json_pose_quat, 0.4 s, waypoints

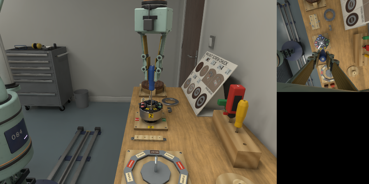R 755 26 237, 0 0 -100, 93 -36 0, 25. Camera 731 -645 432, -4 93 -38, 100 5 0
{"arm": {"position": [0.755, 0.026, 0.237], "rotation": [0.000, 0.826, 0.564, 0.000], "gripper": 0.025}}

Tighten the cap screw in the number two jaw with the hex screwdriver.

{"arm": {"position": [0.756, 0.026, 0.236], "rotation": [0.000, 0.964, 0.267, 0.000], "gripper": 0.000}}
